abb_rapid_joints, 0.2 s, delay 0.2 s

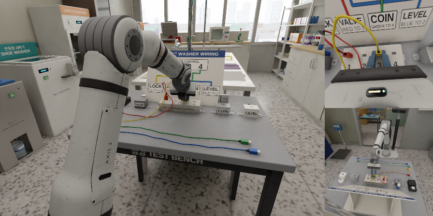R joints 19 20 96 23 21 -30, 712 -190 66, 70 -9 -70, -13 -99 0, 17. Torso joints 217. Camera -117 -192 373, 91 13 -40, 12 -99 -3
MoveAbsJ [18.9,20.1,95.6,23.1,21.1,-29.5], vmax, fine, tool0;
g_MoveTo 16.9;
Set_torso [217.3];

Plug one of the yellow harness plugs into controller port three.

MoveAbsJ [18.9,20.1,95.9,23.9,20.5,-30.3], vmax, fine, tool0;
g_MoveTo 35.9;
